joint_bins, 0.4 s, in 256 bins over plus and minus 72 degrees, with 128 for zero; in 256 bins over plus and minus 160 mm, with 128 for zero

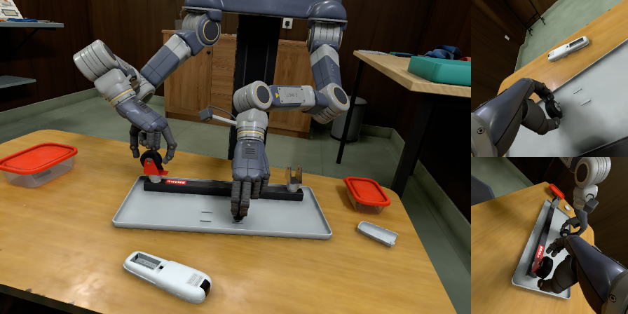R joints 50 55 -46 70 75 -101 -73, 512 -293 597, 2 -1 -100, 19 98 0, 59, tips 15 9 125, 24 83 126, 6 84 126, -10 41 63, -22 40 57. L joints -11 59 -54 52 15 -71 53, 622 -83 542, 0 0 -100, -100 3 0, 40, tips 16 -19 124, 24 -73 125, 6 -75 125, -10 -40 60, -21 -40 55. Torso joints 255. Base. Camera 1195 -140 901, -91 7 -40, 4 100 8

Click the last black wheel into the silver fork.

128 129 129 129 128 127 129 216 128 119 128 127 137 128 128 137 128 128 128 129 129 128 129 128 128 128 128 128 128 128 67 127 133 129 128 125 129 128 125 129 128 127 126 128 127 126 128 128 128 128
